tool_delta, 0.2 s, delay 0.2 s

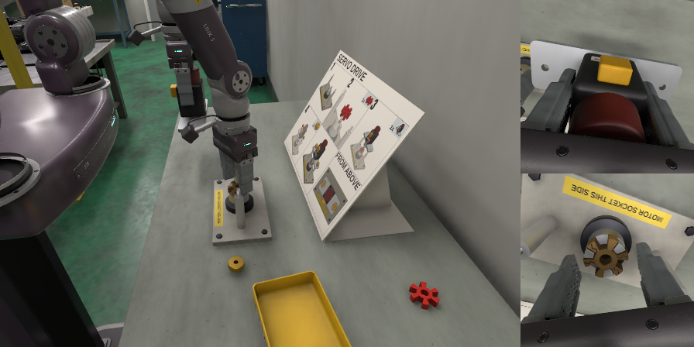R -64 410 596, -1 100 -1, -58 0 82, 58. L -176 269 748, -1 100 0, -10 0 99, 62. Base. Camera 489, -2 55 83, 100 4 0

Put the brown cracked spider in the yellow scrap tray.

R500500512500500500500 L501500496500500500490 B500500500
